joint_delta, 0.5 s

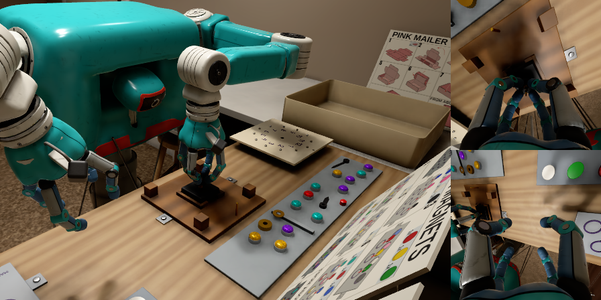R joints 57 98 -40 125 -59 73 3, 363 -305 136, 3 41 -91, -76 -59 -29, 64, tips 0 -38 123, 39 0 123, 0 39 123, -39 0 123. L joints 94 16 -70 96 -92 93 22, 360 -55 56, 1 0 -100, 23 -97 0, 15, tips 0 13 122, 14 0 122, 0 -15 122, -16 0 122. Torso joints 309. Base. Camera 735 -515 419, -51 73 -46, 80 60 6

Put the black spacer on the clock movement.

R500500500500500500500499t500500500i500500500m500500500r499500500 L489497488500487490499485t500492496i486500493m500514492r515500492 B500500500
